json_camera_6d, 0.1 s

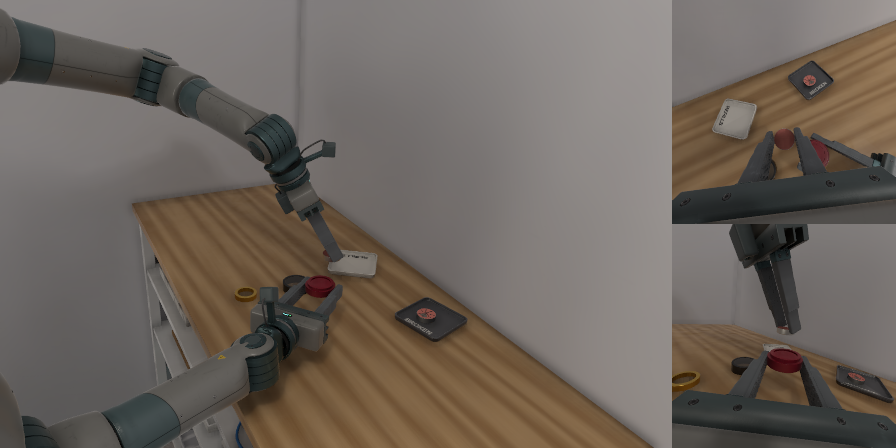R -28 126 1050, 37 -33 87, 93 20 -32, 56. L -7 50 1074, 42 77 48, 24 42 -88, 37. Base. Camera 1433, 5 -91 -41
{"right": {"position": [-0.028, 0.126, 1.050], "rotation": [0.063, -0.923, -0.381, 0.926, 0.196, -0.323], "gripper": 0.056}, "left": {"position": [-0.007, 0.050, 1.074], "rotation": [0.876, -0.482, 0.012, 0.242, 0.418, -0.876], "gripper": 0.037}, "base": [0.000, 0.000, 0.000]}

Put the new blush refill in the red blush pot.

{"right": {"position": [-0.028, 0.126, 1.050], "rotation": [0.063, -0.922, -0.381, 0.926, 0.197, -0.323], "gripper": 0.046}, "left": {"position": [-0.023, 0.072, 1.031], "rotation": [0.879, -0.477, 0.014, 0.239, 0.413, -0.879], "gripper": 0.034}, "base": [0.000, 0.000, 0.000]}
